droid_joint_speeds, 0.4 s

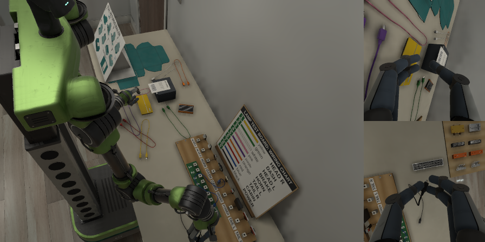R joints 52 10 128 10 -105 131, 318 -585 209, -23 -32 -92, -97 11 20, 6, tips 0 -9 146, 12 17 147, -12 10 145. L joints -63 -42 121 -93 -95 -87, 312 253 89, 65 50 -58, 56 21 80, 18, tips 0 18 145, 12 -17 146, -12 -17 146. Torso joints 604. Base. Camera 107 -749 1252, 27 53 -81, 93 -36 7

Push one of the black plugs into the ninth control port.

[0.03, 0.01, -0.28, 0.65, 0.17, 0.24, 1.00, 0.000, 0.000, 0.000, 0.000, 0.000, 0.000, 0.000, 0.000, 0.000, 0.00, 0.00, 0.00, 0.00, 0.00, 0.00, 0.86, 0.000, 0.000, 0.000, 0.000, 0.000, 0.000, 0.000, 0.000, 0.000, 0.000, 0.000, 0.000, 0.000]
